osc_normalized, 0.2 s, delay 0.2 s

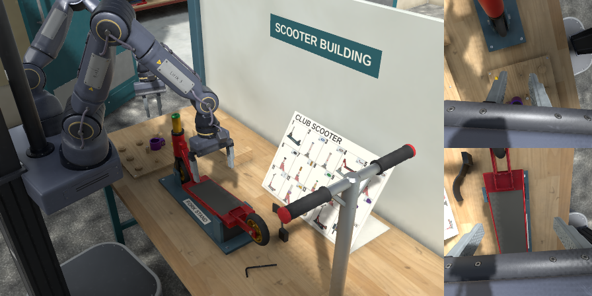R 290 -499 962, -2 -12 -99, -99 17 0, 110. L 381 -65 961, -15 -28 -95, -87 49 -1, 33. Base. Camera -387 -1318 1723, 55 63 -54, 73 -68 -5

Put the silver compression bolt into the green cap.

[0.000, -0.002, -0.001, 0.000, 0.000, 0.000, -1.00, 0.017, 0.190, -0.225, 0.106, -0.085, -0.149, 0.53, 0.000, 0.000, 0.000]
